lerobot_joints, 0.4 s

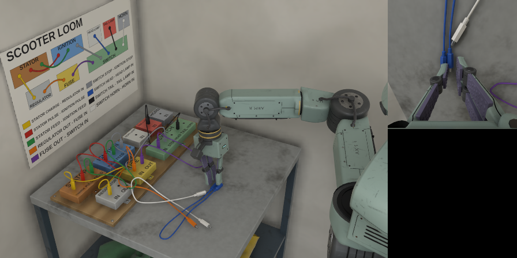R joints 66 106 -89 101 -71 94 -60, 684 -127 26, -12 -1 -99, 99 8 -12, 14. Torso joints 580. Base. Camera 67 708 892, 53 -64 -56, -77 -64 -1
{"j1.pos": 65.9, "j2.pos": 105.6, "j3.pos": -89.5, "j4.pos": 101.0, "j5.pos": -71.2, "j6.pos": 93.6, "j7.pos": -59.5, "grip.pos": 12, "t1.pos": 579.9, "forward.pos": 0.0, "left.pos": 0.0, "turn_left.pos": 0.0}

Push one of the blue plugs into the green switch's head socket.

{"j1.pos": 70.2, "j2.pos": 103.6, "j3.pos": -87.2, "j4.pos": 107.4, "j5.pos": -76.2, "j6.pos": 88.8, "j7.pos": -57.1, "grip.pos": 0, "t1.pos": 578.4, "forward.pos": -0.1, "left.pos": 0.0, "turn_left.pos": 0.0}
